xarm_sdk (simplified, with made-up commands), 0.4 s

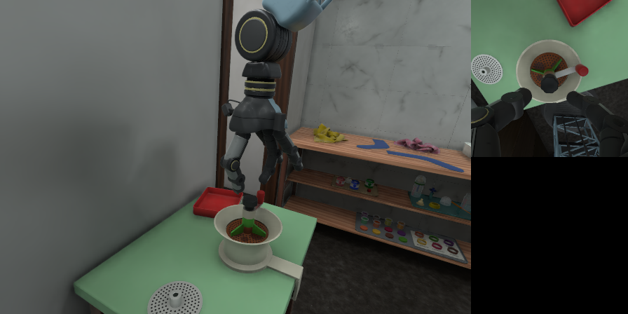R 570 270 1000, 0 -1 -100, 4 -100 1, 51, tips 0 -39 176, 30 125 157, 0 36 178, -30 124 157. Base. Camera 220 613 1216, 73 -60 -33, -62 -78 6
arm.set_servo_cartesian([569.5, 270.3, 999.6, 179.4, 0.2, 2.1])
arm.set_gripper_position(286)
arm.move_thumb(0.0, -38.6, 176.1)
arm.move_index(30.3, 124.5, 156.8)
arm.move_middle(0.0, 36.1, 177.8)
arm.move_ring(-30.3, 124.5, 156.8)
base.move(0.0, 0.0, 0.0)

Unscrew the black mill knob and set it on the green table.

arm.set_servo_cartesian([572.3, 269.6, 956.6, 179.5, 0.2, 2.1])
arm.set_gripper_position(205)
arm.move_thumb(0.0, -30.0, 176.1)
arm.move_index(30.3, 124.6, 156.7)
arm.move_middle(0.0, 29.3, 177.8)
arm.move_ring(-30.3, 124.6, 156.7)
base.move(0.1, 0.0, 0.0)
